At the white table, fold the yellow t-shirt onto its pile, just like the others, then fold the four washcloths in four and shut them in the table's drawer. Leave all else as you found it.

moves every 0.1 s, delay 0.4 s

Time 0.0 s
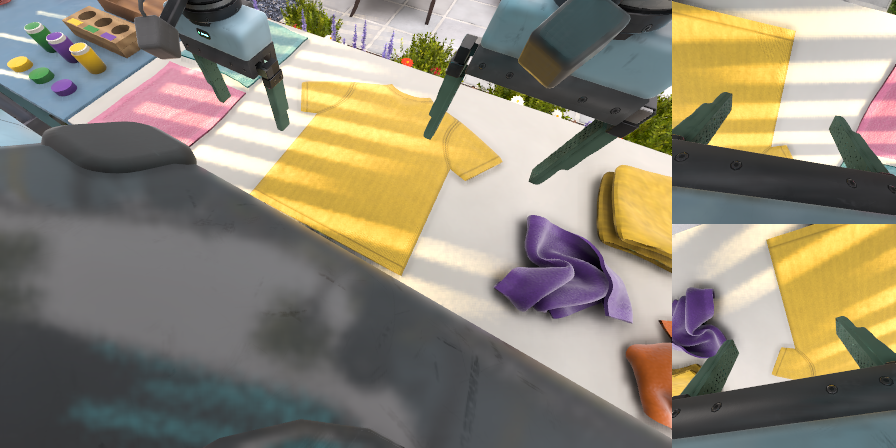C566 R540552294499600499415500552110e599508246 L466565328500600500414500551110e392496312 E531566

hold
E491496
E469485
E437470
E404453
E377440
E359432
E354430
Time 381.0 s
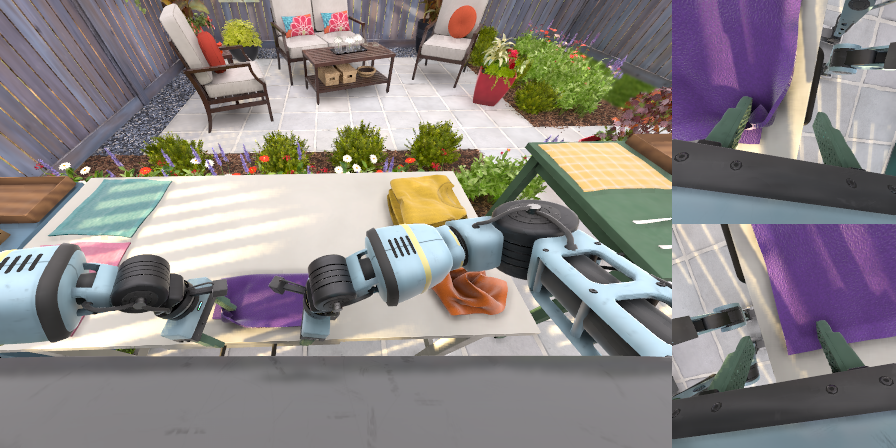C551 R482641287472596496501505600070e572571299 L435640286528596495498495400069e361550257 E500552

R500501500499500500500 L501491504499486504500
R500501500499500500500 L501495504499485504496
L501497503499484503500
L501497503499484503500
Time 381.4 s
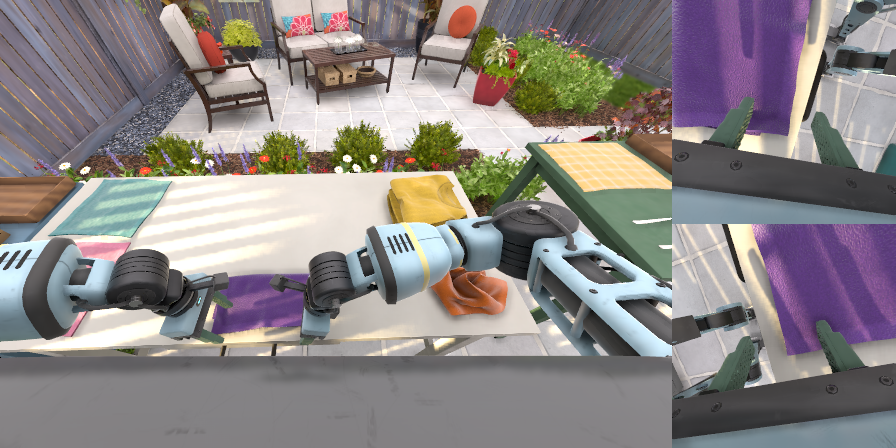C551 R482642287472596493501508600070e572572299 L435635287522598497512495401065e361548257 E500552

L501497503499484503500
R500501500 L501498503500484503496
L501498503500484502500e503499505
R500501500499500500500 L501498503499485503500
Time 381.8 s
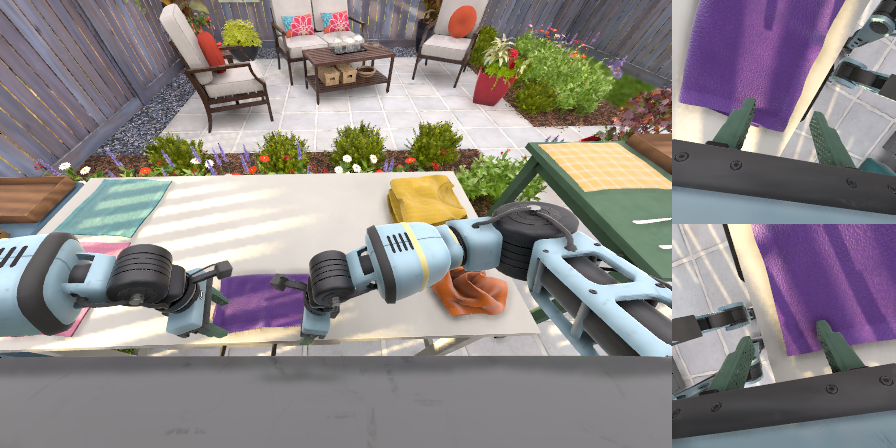C551 R482642287472596492501509600070e572572299 L436633289517599500535494406061e362549259 E500552

L501498503499485503500
L501499502499484503495
R500501500 L501499502499484503500
L501499502500484503500
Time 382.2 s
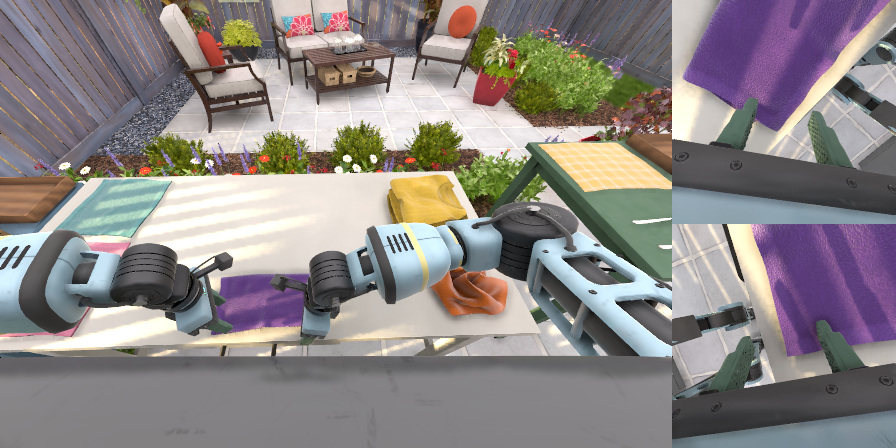C551 R482642287472596491501510600070e572572299 L436632290512599503556496418057e363548262 E500552

L501500502500484502500
L500500502499485502500e505499507
R500501500 L500500502499488502500
R500501500499500500500 L500500501500491502497
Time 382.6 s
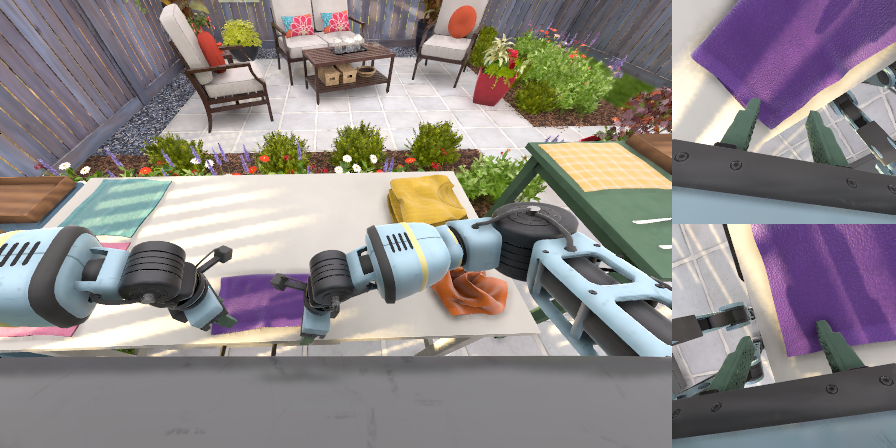C551 R482642287472596491501510600070e572572299 L437631291507600505575498434052e365549264 E500552

L500500500500495501500
hold
hold
hold
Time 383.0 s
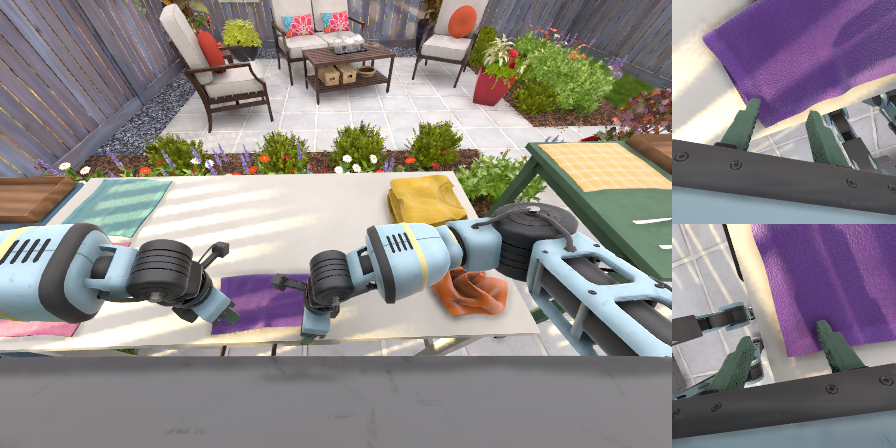C551 R482643287472596490501510599070e572572299 L437632292503600505586500449050e367549267 E500552

hold
R500499500501500500497 L499500499501503500500
R501498500501500500495 L498501497501507499496
R501496500501499500500 L496501495502511498500
R501495500502499499496e499493503 L495502495503514498500
R501495500503499499500e498493503 L495502495503515498500
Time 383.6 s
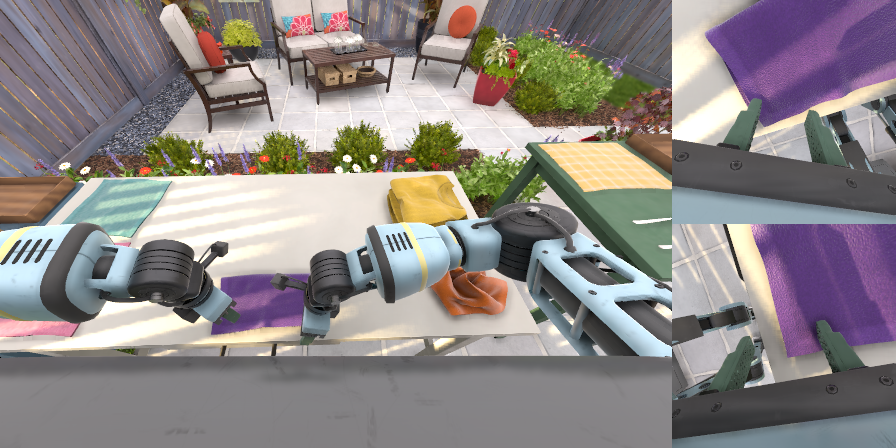C551 R482642287472596491501510599068e572572299 L436631291503600505586500449049e366549266 E500552

R501496500502499500497e499495502 L496503495503516498495
R501497500502499500500 L497503494503516498500
R501497500502499499497 L496503494503515498497
R500498499502500499500 L497503495502515497500
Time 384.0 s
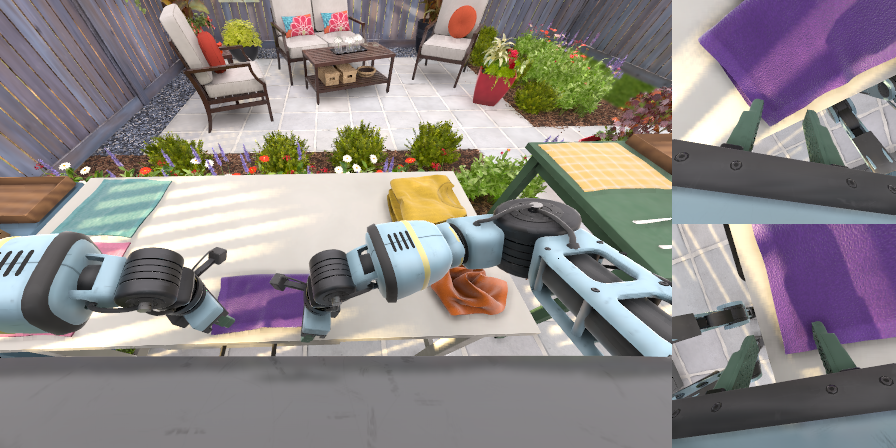C551 R483640287473596493500507600061e572570300 L435632289507599508574500433045e363549261 E500552

R500498500502500500496 L497504495502515498500
R501499500503499500500 L498505495503515498500
R501499500503499500494 L499504496503516498496
R500499500502499499500 L499504496503516498500e497497493
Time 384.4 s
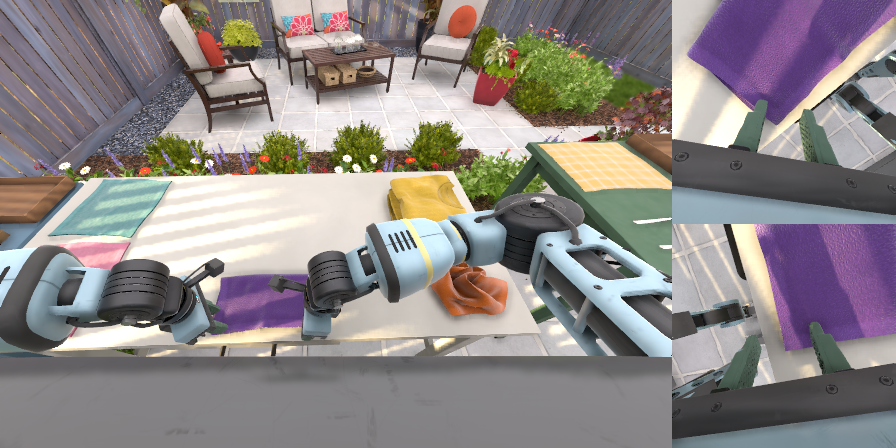C551 R483639287474596496499504600055e572569300 L433634287513599510556501417037e360549255 E500552

R500500501503500499494 L499505495502515498500
R500501500503500499500 L500506496502515497500
R500502499503500499495 L500507496502515498500e497506492
R499501500503500499500 L500505496501512499500
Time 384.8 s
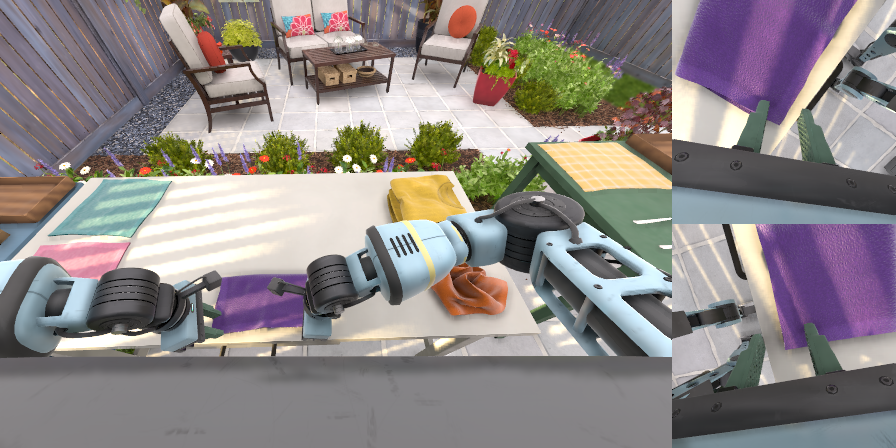C551 R483639287474597499498500600045e571568301 L432636285518598510535503407033e359549252 E500552

R500501500 L500504497501509499500
R500500500501500500500
hold
hold
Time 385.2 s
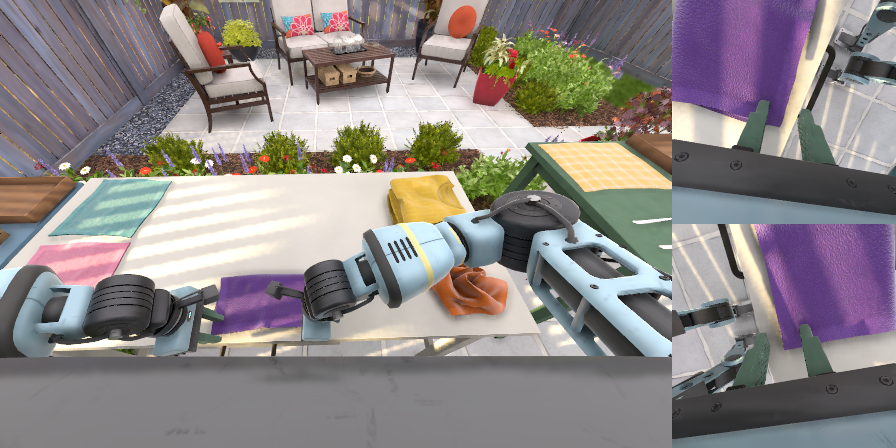C551 R483639287476597504498496600034e570568301 L432638283522597508515505401033e358550249 E500552

hold
R500504500 L500504500
R500508500 L499507500
R500509500 L499509500
R500508500 L498509500
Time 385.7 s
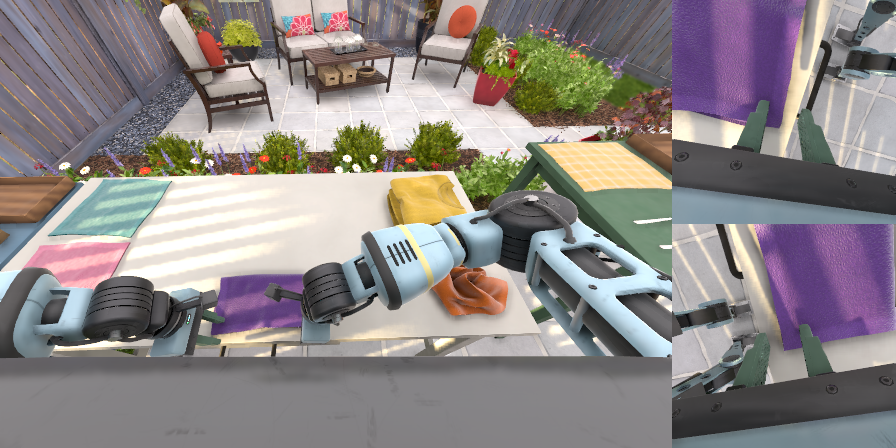C551 R483639287476597505498495600034e570568301 L432638283523597508511506401033e358550248 E500552

R500508500 L498509500
R500508500500500500494 L499508500500501500495
R500506501 L499505502
R500503503500500500493 L499502504500500500494
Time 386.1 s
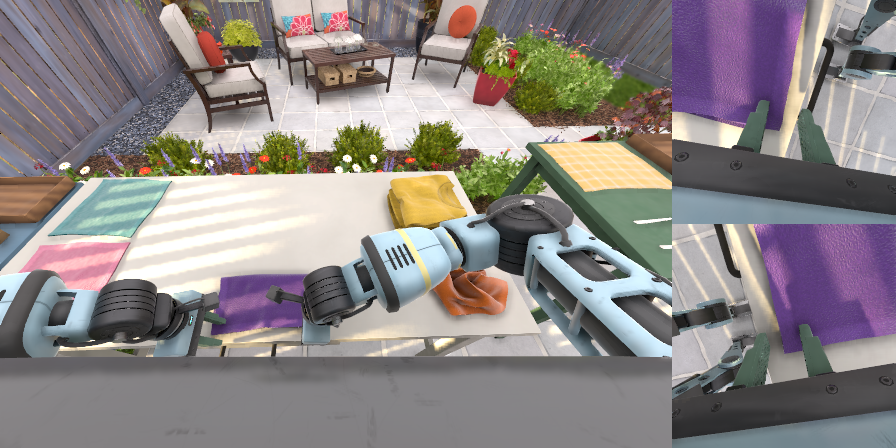C551 R483643287476597505498495600034e569570300 L432642283523597508511506401033e358552249 E500552

R500503504 L499501505
R500503505499500500494 L499501505499500500494
R500503506 L499501505
R501503505500500500495 L500501504500500500495
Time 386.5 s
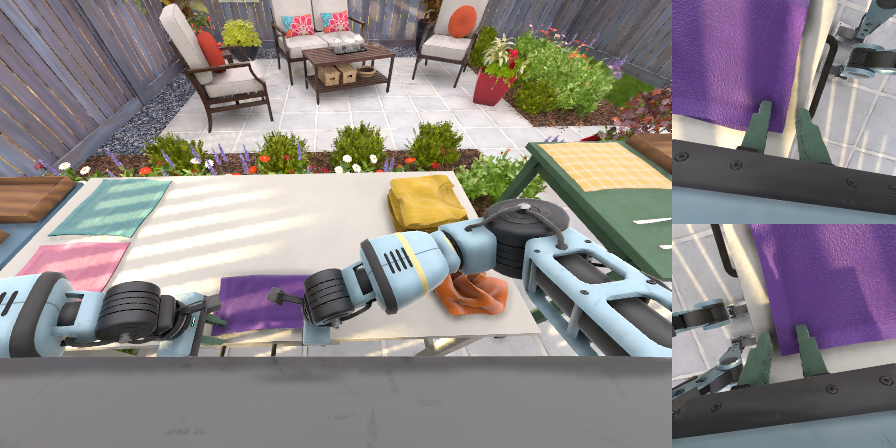C551 R483644288476597505498494600023e569571300 L431644284523597508511506401023e359552250 E500552

R501503505 L500501504
R501504504 L499502504
hold
R501503503
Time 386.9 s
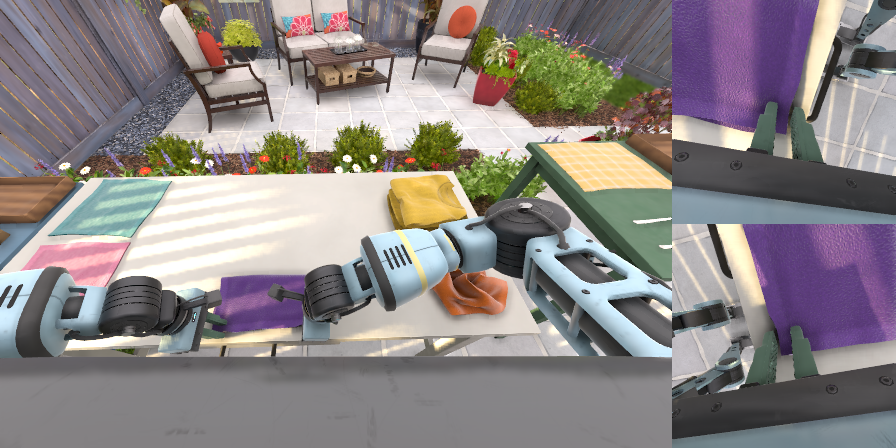C551 R483644289475597505498494600012e570571300 L431644285524597508510505401013e359552251 E500552

hold
R501504503500500499496 L500501501500500500496
hold
L500502501500500500497
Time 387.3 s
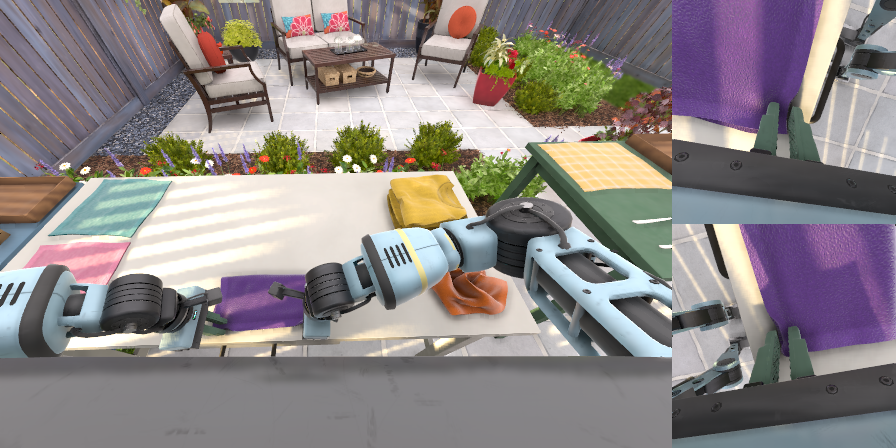C551 R483644290475597505497494600012e570571300 L431644286524597508511505401013e359552252 E500552

R500504500499501500497
L499502500500500500497
hold
L499502500
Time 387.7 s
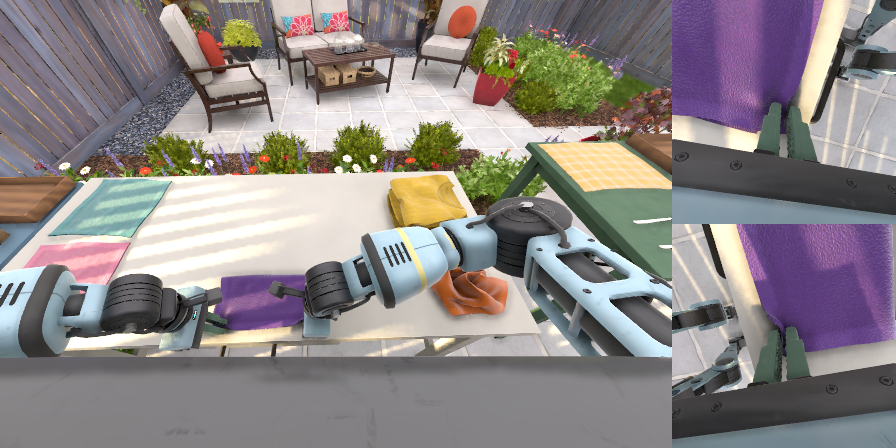C551 R483644290475597505497494600007e570571300 L431644286524597508511506401005e359552251 E500552

R501503500500500499497
hold
L499502500499500501504
R500504501500500500504
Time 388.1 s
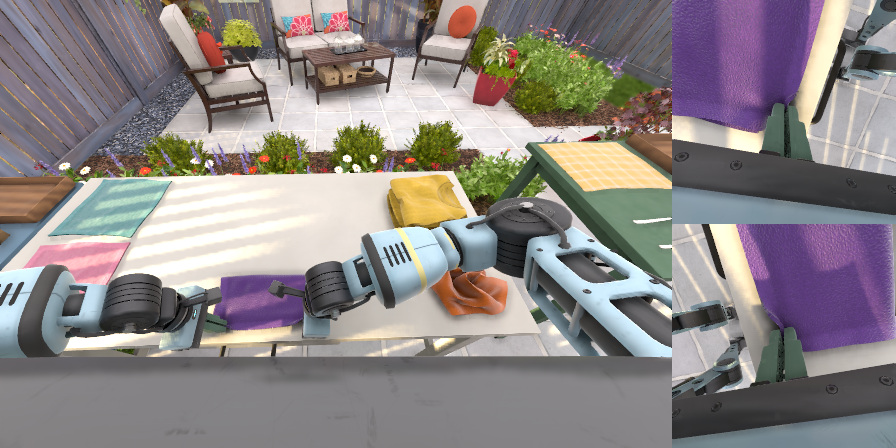C551 R483644290475597505498495600004e570571300 L431644286524597508511506401003e359552251 E500552

hold
L499502500500500500500
hold
hold
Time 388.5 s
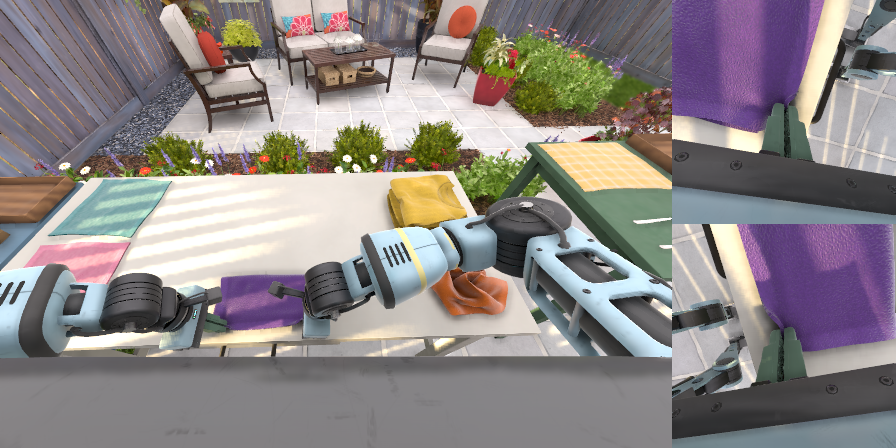C551 R483644290475597505498494600003e569571300 L431644286524597508511505401003e359552252 E500552

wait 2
R500498501501500500500 L499497501501500500500
R500492502502500500500 L499491502503500501500
R500486504504500500500 L499485504505501501500
R501482506506500500500 L499481507506501501500
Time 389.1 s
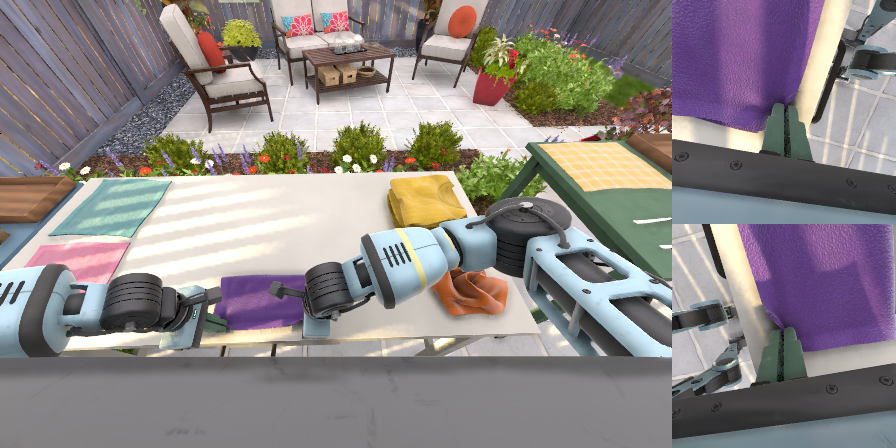C551 R483644290475597505498494600003e569571300 L431644286524597508511505401003e359552252 E500552

R501481509506501500500 L498481510506502500500
R500482512506501500500e499484504 L498482514506503500500
R500484515506500500500 L497484518506503501500
R500485517506500500500 L497486520506503501500
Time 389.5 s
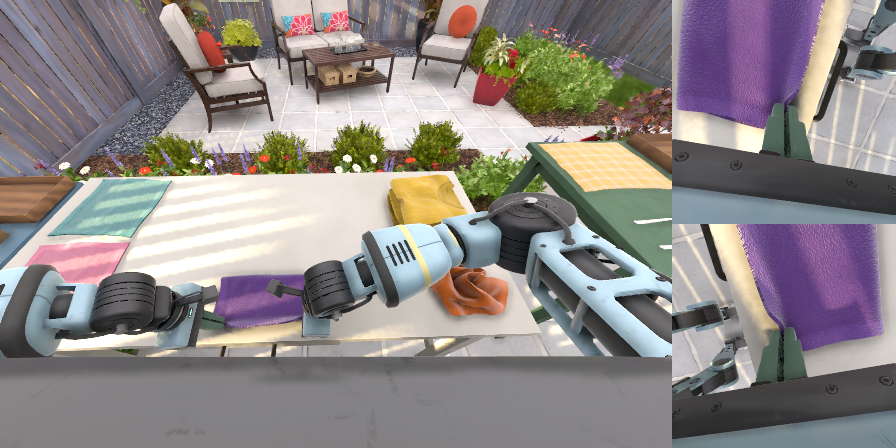C551 R483639292475596511497488599003e570568301 L431638288523596514510512401003e358551248 E500552

R501490515505500500500 L497490519505502500500
R500493512504500500500 L497493515504502500500
R500497507 L498497507
R500499502501500499500 L499499502
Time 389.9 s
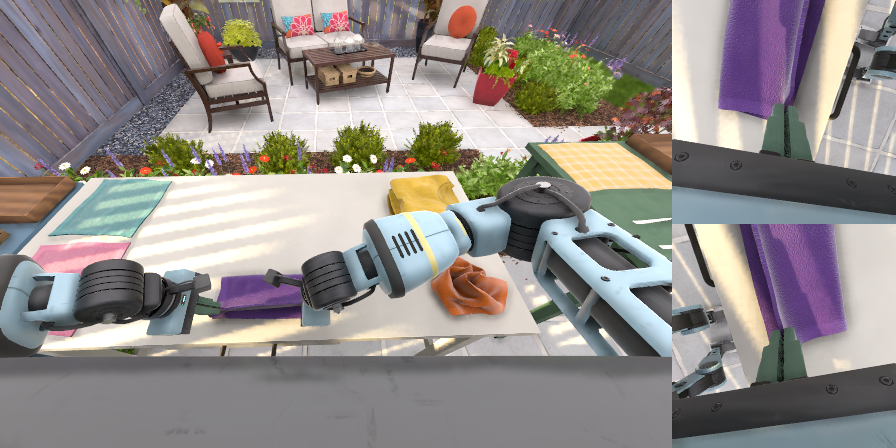C551 R483632298475595519498480598003e570562302 L430631295523595521505521402003e357549246 E500552

R500500500
hold
hold
hold
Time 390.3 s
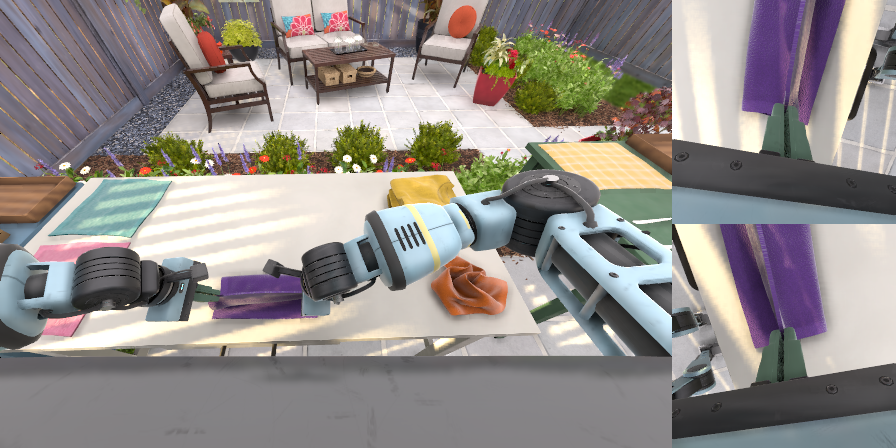C551 R483630301475594523498476597003e570560303 L429629299524594524503524403003e357548246 E500552

L500501500
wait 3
R500495504499500500500 L499496503499500500500
R500490508498500500500 L498491508498500500500
R500486512497499500500 L498486513497500501500
R500483516496499500500 L498483516496500501500e504490512
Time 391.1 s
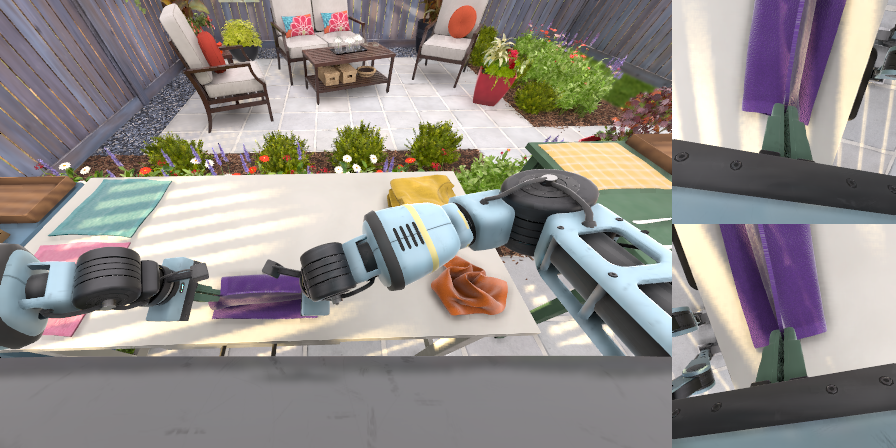C551 R483630301476594523498476597003e570560303 L429629299524594524504524403003e357548247 E500552

R500483518496499500500 L498483519496500500500
R500485519496500499500 L498485519496500500500
R500489519496500499500 L499489519495500500500
R500491520496499500500 L499491520495500500500
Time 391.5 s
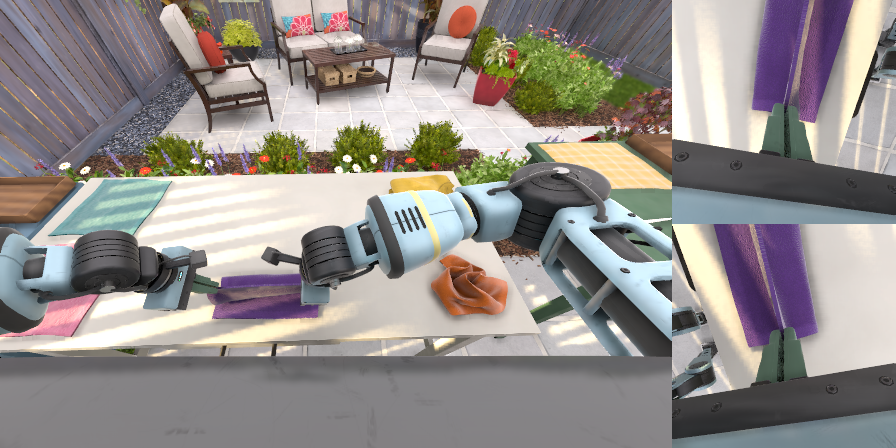C551 R483624306475595518497480598003e571556303 L428624304524595520504520402003e358545249 E500552

R501494522495500500500 L500494522495500500500
R500496522495500500500 L500496522496500501500
R500498515 L500498515
L499501505
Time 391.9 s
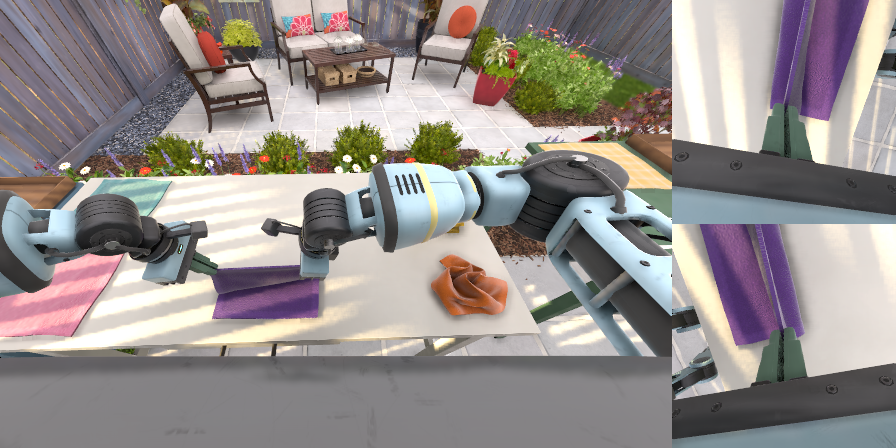C551 R483619315475596512496486599003e572553304 L428618313524596513504513401003e360543256 E500552

R500504492503500500500 L499504492503499500500
R500508482506500500500 L499508482506499500500
R500512475507500500500 L500511475507500500500
R501513474507500500500e499503500 L500513474507501500500
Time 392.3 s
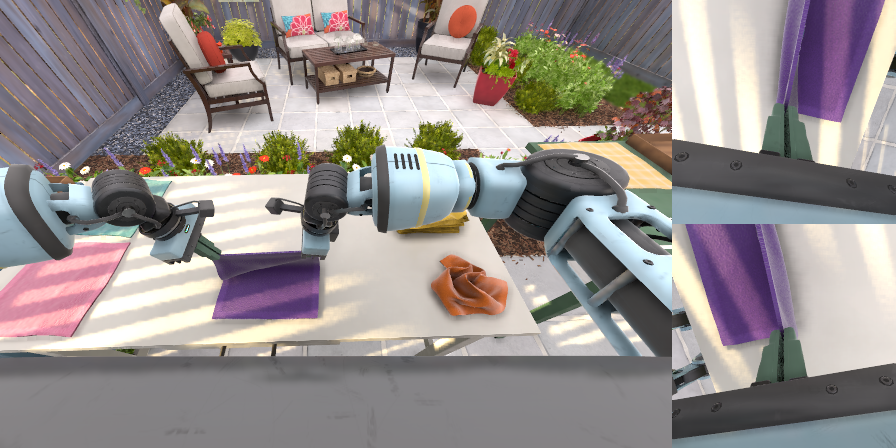C552 R483618321475597508496491600003e571553304 L428617319524597510503509400003e363542261 E500552

R501514477507500500500e498504500 L500514477507500500500
R500513481506500500500e497507499 L500514481506500500500
R500515482506500500500e496510499 L500514482505500500500
R500516484505500500500e495511499 L500515484505500500500
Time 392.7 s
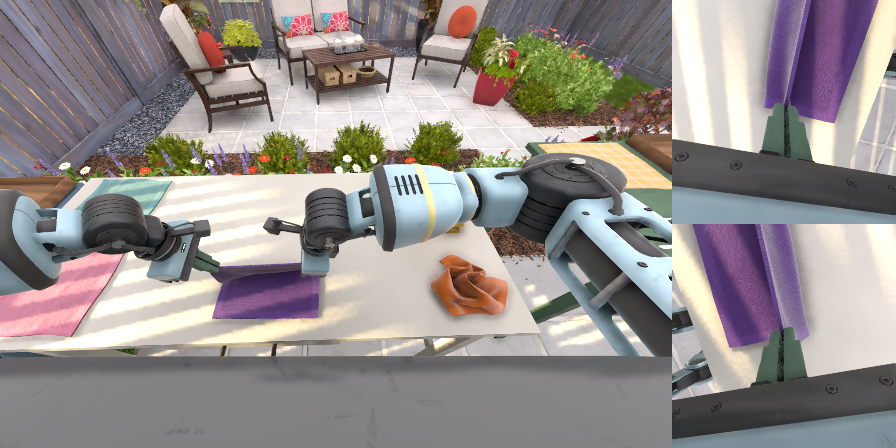C551 R483622312475595517496481598003e572555304 L428622310524595519503519402003e359545253 E500551

R500516485505500500500e495512498 L500516486505500500500
R500514488505500500500e495511498 L500514488505500500500
R500515490504500500500 L500514490504500500500
R500514492 L500514491503500500500
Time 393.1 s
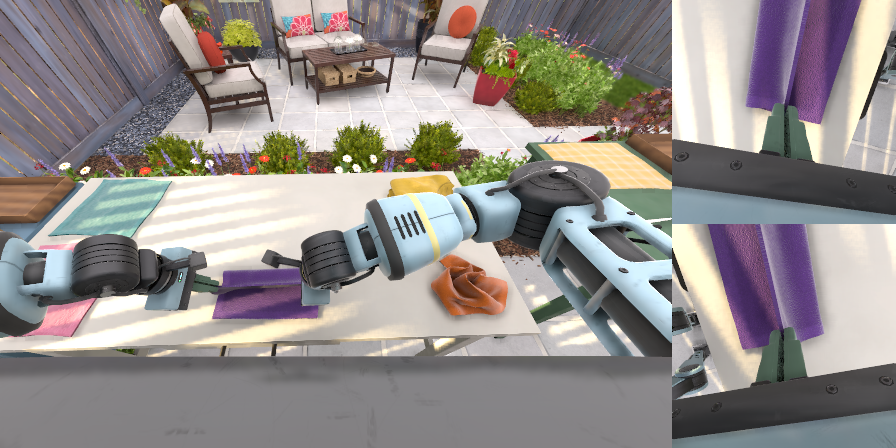C551 R483629304475593525496473596003e570559303 L428628302523593527504527404003e357548246 E500552

R500511494502500500500 L500510494502500500500
R500508496 L500508496501500500500
hold
hold
